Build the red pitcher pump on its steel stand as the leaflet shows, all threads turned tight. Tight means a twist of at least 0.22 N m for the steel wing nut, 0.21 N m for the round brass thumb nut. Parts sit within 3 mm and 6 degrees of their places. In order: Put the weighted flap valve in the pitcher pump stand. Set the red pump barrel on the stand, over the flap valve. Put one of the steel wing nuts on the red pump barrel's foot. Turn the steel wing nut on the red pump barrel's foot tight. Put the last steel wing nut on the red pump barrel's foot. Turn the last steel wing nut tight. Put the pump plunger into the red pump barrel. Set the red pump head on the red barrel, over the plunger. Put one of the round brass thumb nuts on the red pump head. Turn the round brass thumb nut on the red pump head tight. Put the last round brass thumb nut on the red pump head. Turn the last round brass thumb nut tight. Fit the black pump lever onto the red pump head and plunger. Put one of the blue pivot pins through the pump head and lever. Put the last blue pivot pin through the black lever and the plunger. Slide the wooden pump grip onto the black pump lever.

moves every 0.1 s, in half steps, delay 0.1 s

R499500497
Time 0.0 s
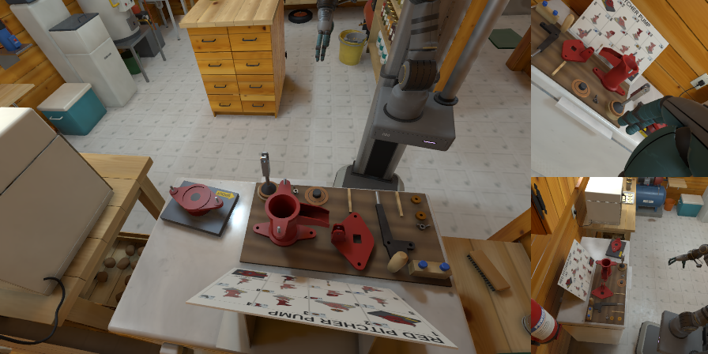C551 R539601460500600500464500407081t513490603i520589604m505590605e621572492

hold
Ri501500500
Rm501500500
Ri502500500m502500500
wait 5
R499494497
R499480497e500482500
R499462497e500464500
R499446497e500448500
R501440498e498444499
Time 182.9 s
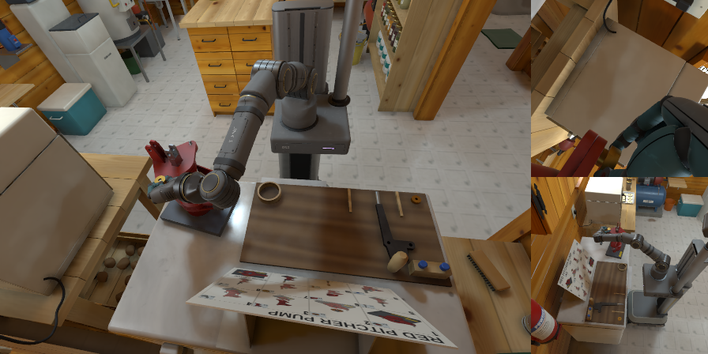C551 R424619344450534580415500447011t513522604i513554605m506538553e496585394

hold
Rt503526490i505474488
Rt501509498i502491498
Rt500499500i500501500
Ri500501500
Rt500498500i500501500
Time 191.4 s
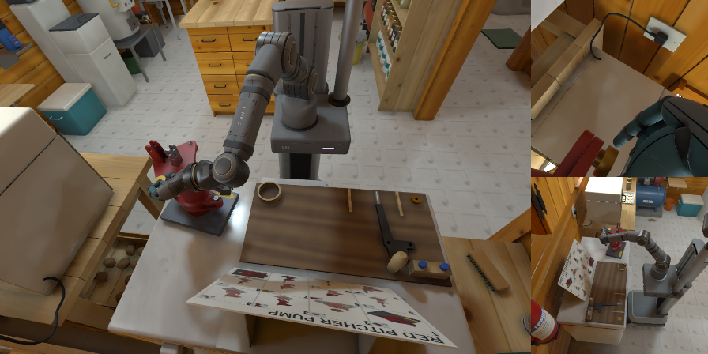C551 R424618344427533559437499422023t513515604i513564605m505536562e501570405

R509506516503404499500
R507508515503420497500
R507510511503440497500
R503508508503462497500
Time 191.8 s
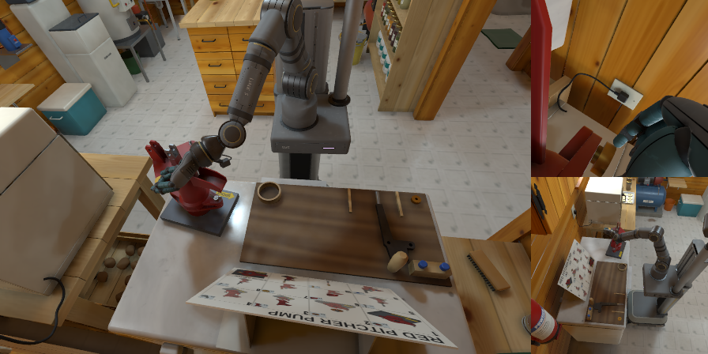C551 R424618345406532513486498401023t513515604i513564605m505537562e505559422

hold
hold
hold
hold
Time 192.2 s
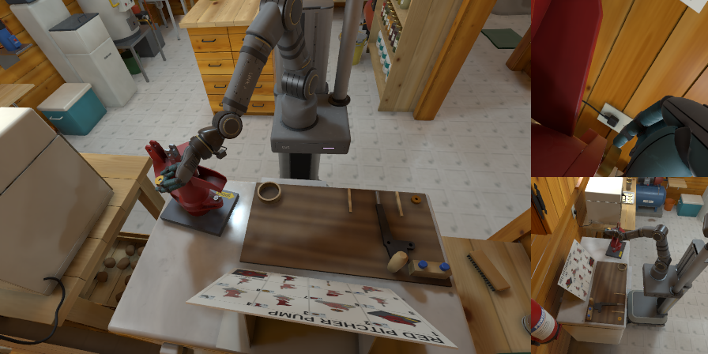C551 R425619345406534498502500400023t513515604i513564605m505537562e505557426

Rt500501500i500499500
Rt500505500i500495500
hold
Rt500505500i500495500
Rt500504500i500495500
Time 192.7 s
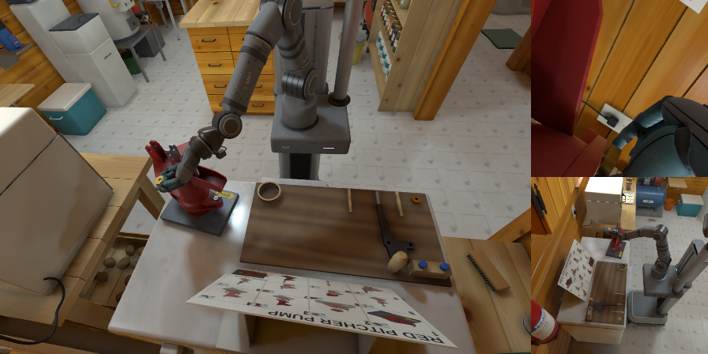C551 R425619345406534498502500400017t513518604i513560605m505537562e505557426

Rt500499500i500495500
Ri500495500
Rt500509498i501491498m500500499
Rt502523493i504479492m500500497
Rt504534487i506470485
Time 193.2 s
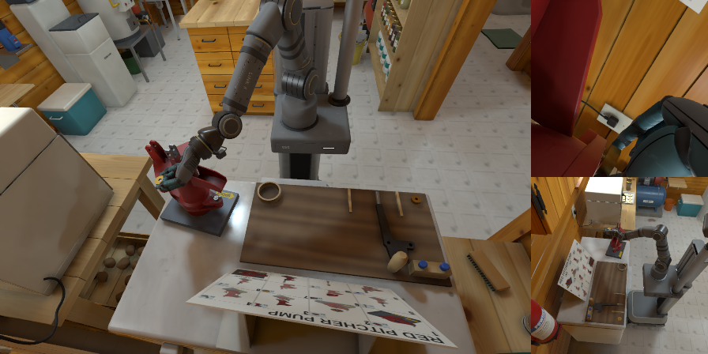C551 R425619345406534498502500400015t513519604i512556606m505537562e505557426

Rt504533486i506469484m500500497
R503500497500514500500t504532486i505469483m500500497
R503498493500532500500i506469484
R504498491500548500500m500500497e498516459
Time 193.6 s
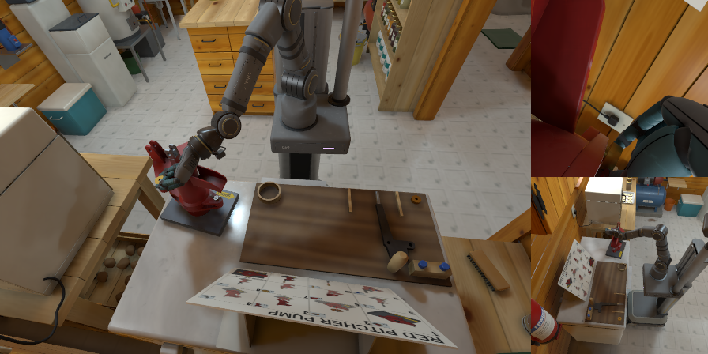C551 R424619345406534499501500400010t513523604i513554605m505537559e504557426

R504500491500556500500
R504500491501560498500
R504500489501562498500m500500498
R505502491501548498500
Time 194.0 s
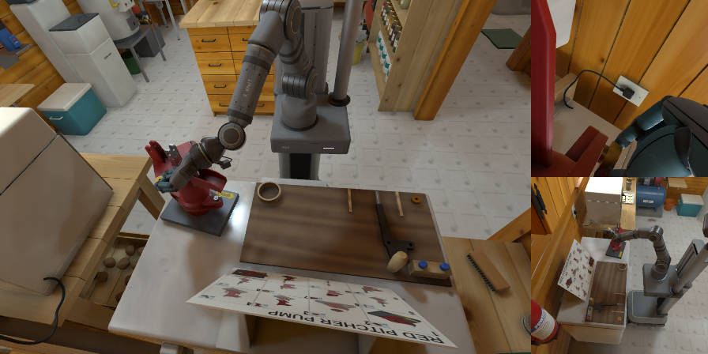C551 R424619345409534526472499404009t513523604i513553605m506537556e504561418

hold
R507500494502512501500t504532486m500501498
hold
hold
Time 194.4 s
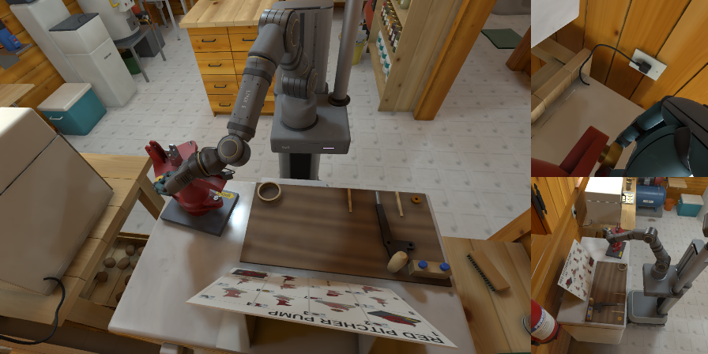C551 R424619345417534544453499412009t513523604i513553605m506537554e503565412

hold
R505500493500514500500
R504500491500528500500
R502500490500540500500
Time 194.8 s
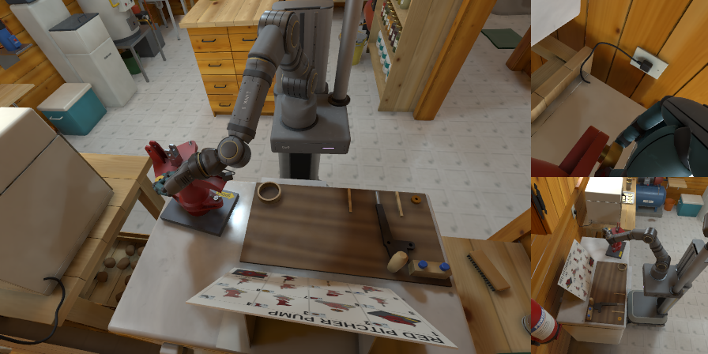C551 R424619345418533546451500413010t513523604i513553605m506538553e502565411

R504500491500542500500
R504500491501530498500
hold
hold
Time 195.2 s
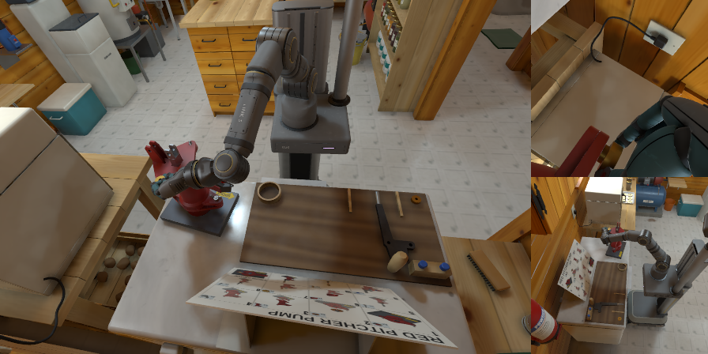C551 R424619345430534563433500426010t513523604i513553605m506538553e501572403

R507500494500502500500
hold
hold
hold
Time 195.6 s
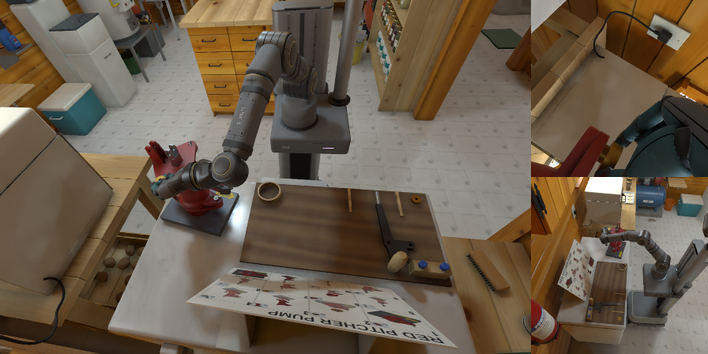C551 R424619345432534565431500428010t513523604i513553605m506538553e500573402

R504500491500514500500
R502500490500528500500
R500500487500540500500
R500500489500542500500
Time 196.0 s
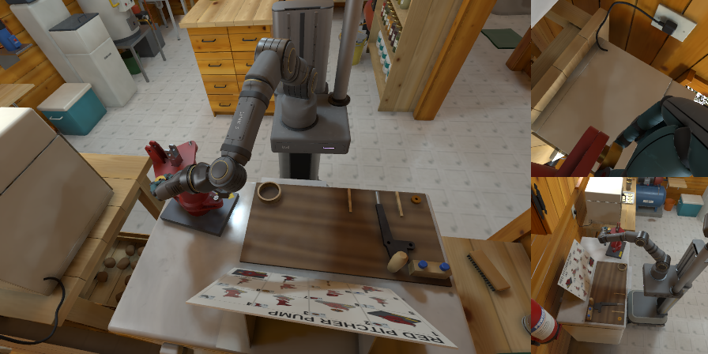C551 R424619345438534571424500434010t513523604i513553605m506538553e500575400

R502500490500530500500
hold
hold
hold
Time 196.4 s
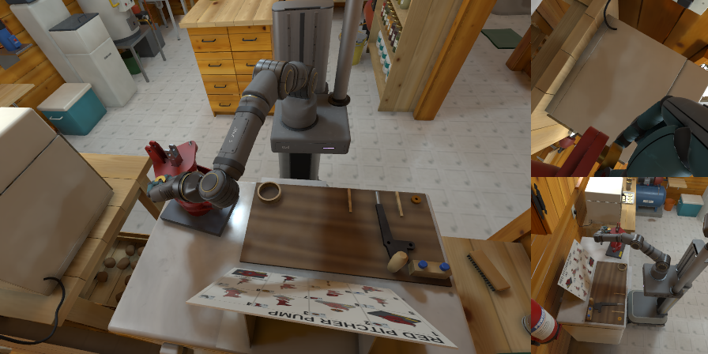C551 R424619345451534580415500448010t513523604i513553605m506538553e497585394

hold
Rt503525490i504477490
Rt501509498i501492498
Rt500499500i500501500
R505500493t500499500i500501500
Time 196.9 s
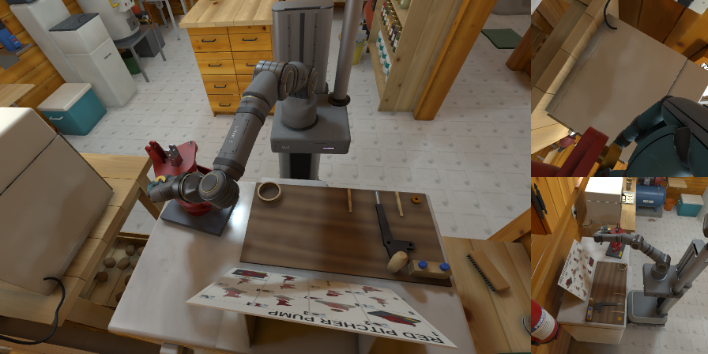C551 R424619345451534580415500448012t512521604i513554605m506538553e497585393

Rt500499500i500501500
Rt500499500i500501500
Rt501495500i500504500m500500501
Rt501494500i500508500m500499505
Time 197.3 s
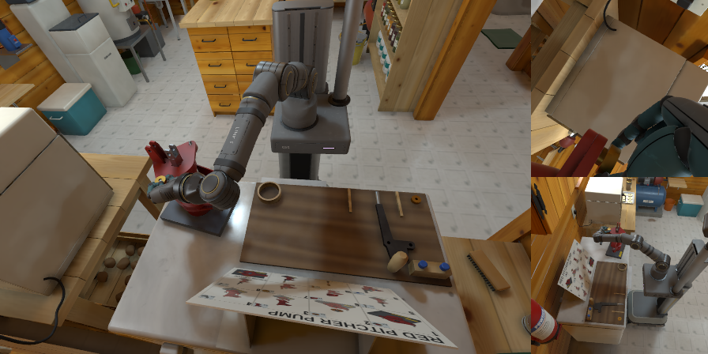C551 R424619344450534580415500448016t512518605i513557605m506538553e497586393

Rm500498506
Rt500499500i500504500m500499506
R500500500500498500500m500500505
R500500500500488500500i500499500
